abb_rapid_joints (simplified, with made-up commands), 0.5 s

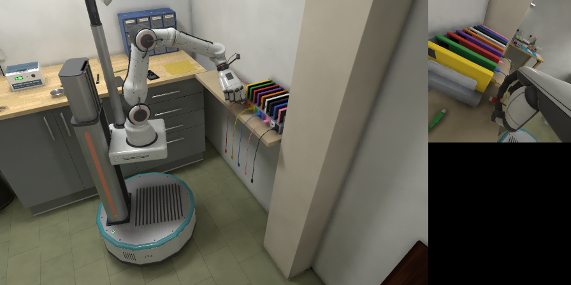R joints -21 9 107 -66 81 97, 601 49 933, 17 1 -99, 21 -98 3, 0, tips 26 51 155, 29 81 157, 9 64 89, -14 61 79, -31 59 72. Torso joints 394. Base. Camera 232 -1282 1728, 14 78 -61, 98 -18 -1
MoveAbsJ [-20.9,9.1,106.8,-66.3,80.9,96.9], v10, fine, tool0;
g_MoveTo 0.2;
Set_thumb [25.9,50.8,155.5];
Set_index [29.5,80.8,156.6];
Set_middle [9.3,63.8,89.3];
Set_ring [-14.3,61.3,79.5];
Set_little [-31.5,59.1,72.0];
Set_torso [394.4];
Set_base [0.0,0.0,0.0];

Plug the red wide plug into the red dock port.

MoveAbsJ [-20.9,9.2,106.7,-66.3,80.9,96.9], v10, fine, tool0;
g_MoveTo 0.0;
Set_thumb [30.9,72.2,144.2];
Set_index [29.4,63.5,147.1];
Set_middle [9.3,63.6,89.5];
Set_ring [-14.5,61.6,79.3];
Set_little [-30.9,59.2,71.9];
Set_base [0.1,0.1,0.0];
